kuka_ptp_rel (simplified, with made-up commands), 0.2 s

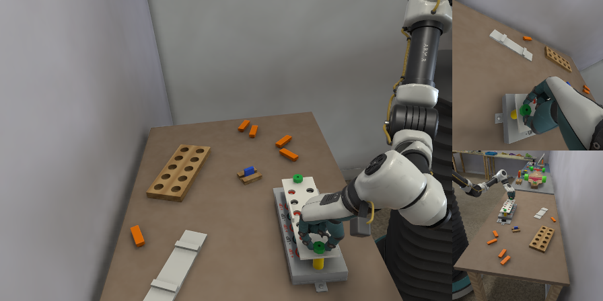R joints 38 4 65 -35 -106 92, 523 -376 94, 1 -1 -100, -24 -97 1, 6, tips 6 32 123, 18 62 125, 7 44 66, -10 40 58, -21 41 53. Torso joints 376. Base. Camera 1036 -339 667, -77 -32 -55, -31 94 -10

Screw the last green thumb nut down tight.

PTP_REL {A1 1.03, A2 0.13, A3 -1.56, A4 0.77, A5 -1.51, A6 3.27}
GRIP(0.0)
SET_thumb({thumb_x 1.4, thumb_y -0.1, thumb_z -0.5})
SET_middle({middle_x 0.0, middle_y 0.0, middle_z -1.6})
SET_little({little_x -0.2, little_y 0.4, little_z -1.2})
